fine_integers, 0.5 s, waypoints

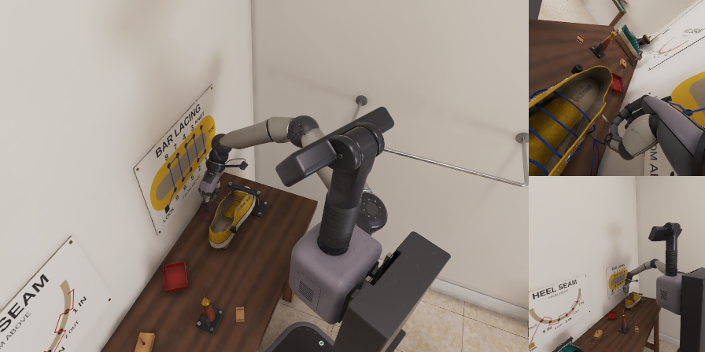R 536 -26 115, 2 1 -100, -27 96 0, 0, tips 15 32 91, 16 43 91, 6 38 52, -8 36 47. Base. Camera -161 426 1098, 48 -49 -73, -71 -71 0
53634,-2562,11537,-4249,30914,114,0,1519,3241,9062,1601,4294,9135,556,3771,5243,-826,3580,4681,0,0,0

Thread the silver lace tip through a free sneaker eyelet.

52348,-2892,11369,-4288,30987,44,50,1690,4600,8147,1886,3066,8245,556,3774,5237,-825,3583,4673,-17,-7,1
